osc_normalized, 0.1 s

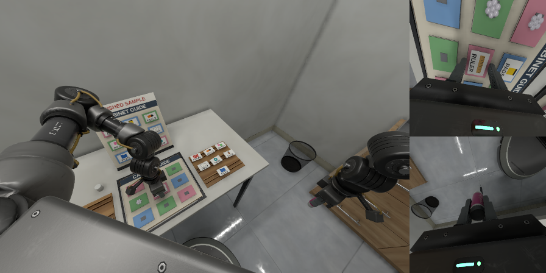R 410 -330 104, 0 0 -100, -71 71 0, 25. L 312 286 19, 0 0 -100, 68 73 0, 49. Base. Head 16 47. Camera 127 22 637, 66 19 -73, 28 -96 0

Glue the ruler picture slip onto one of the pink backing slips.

[0.000, 0.000, 0.000, 0.000, 0.000, 0.000, 1.00, -0.004, -0.005, 0.018, -0.009, 0.005, 0.000, 0.10, 0.000, 0.000, 0.000, 0.000, 0.000]
